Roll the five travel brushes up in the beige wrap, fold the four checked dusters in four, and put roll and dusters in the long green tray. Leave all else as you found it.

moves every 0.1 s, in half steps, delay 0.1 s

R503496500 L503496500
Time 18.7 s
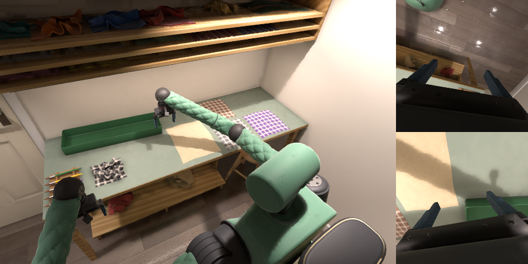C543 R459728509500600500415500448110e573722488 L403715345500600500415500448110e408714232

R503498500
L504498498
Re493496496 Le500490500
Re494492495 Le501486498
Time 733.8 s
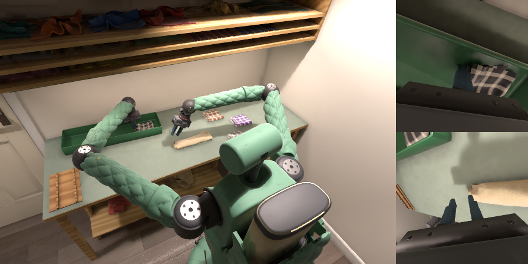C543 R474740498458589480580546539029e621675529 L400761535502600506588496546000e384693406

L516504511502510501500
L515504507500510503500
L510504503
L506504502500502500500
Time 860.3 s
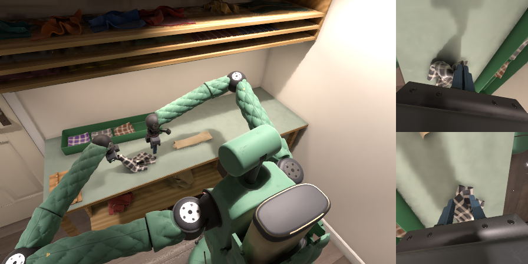C543 R445744467491599495544500410035e563648511 L397735446498591541454463580002e374698300

hold
L503496500
R503498497500502500500
R496504483500508500500
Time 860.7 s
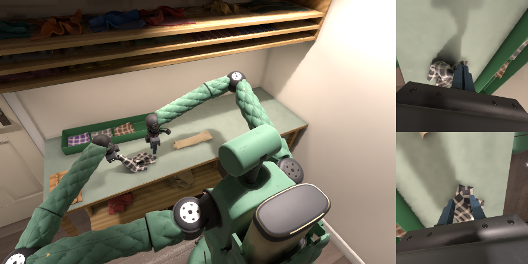C543 R445744467491599495544500410035e562648511 L397735445498591541454463580002e374698300

R489510470501512498500
R484512460500516497500
R482514453500516497497e446502474
R484516454500516497500e447502473
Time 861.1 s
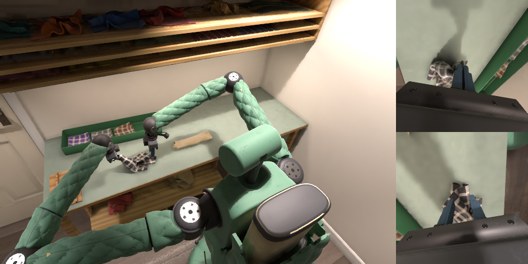C543 R442746461492600496536499407035e557648508 L397735446498591541454463580002e374698300

R485518456500516497500e448506474
R489520464501514496500
R491516474501512496500
R493516478501512496500
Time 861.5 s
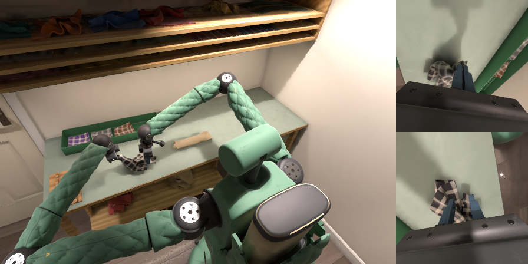C543 R438751452495600497525499403032e547646503 L397735446498591541454463580002e374698300

R494516482502512494500
R496516483502510494500
R496512486504508495500
R498506493503506497500
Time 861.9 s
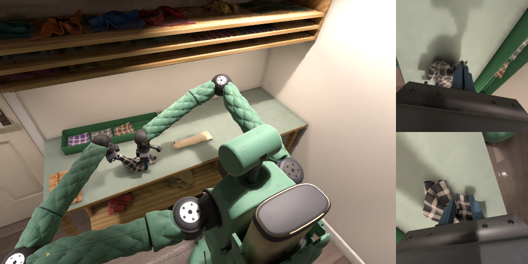C543 R436755448499600499516499401032e541647499 L397735446498591541454463580002e374698300

hold
hold
hold
R503504500500500500497
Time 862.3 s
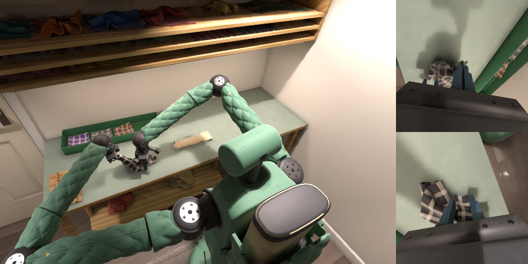C543 R436756447500600500513500401032e539647498 L397735446498591541454463580002e374698300

R501512498
R500516497
R501518498e484518497
R501516498e485514495
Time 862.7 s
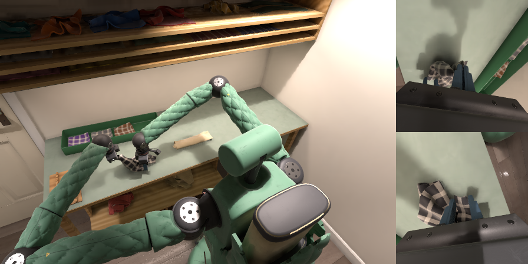C543 R435759447501600500513500401029e538649498 L397735446498591541454463580002e374698300

R501512498
R501506498
hold
hold
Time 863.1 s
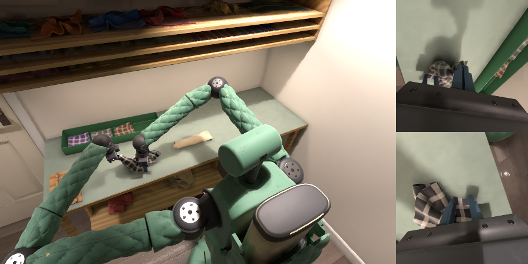C543 R435762447500600500513500401029e537650497 L397735446498591541454463580002e374698300

R501500498500500500495
R503500497500500500490
R504500495
R504500495500498500497
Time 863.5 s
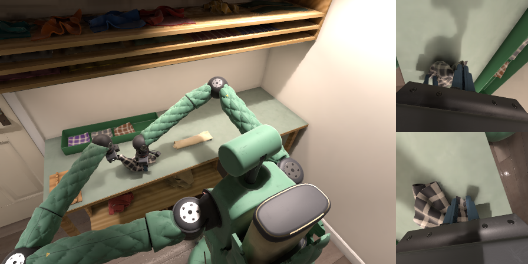C543 R435762447500600500513500401020e537650497 L397735446498591541454463580002e374698300

R502500494
R504500493500500500496
R504500493
R504500493499500502497
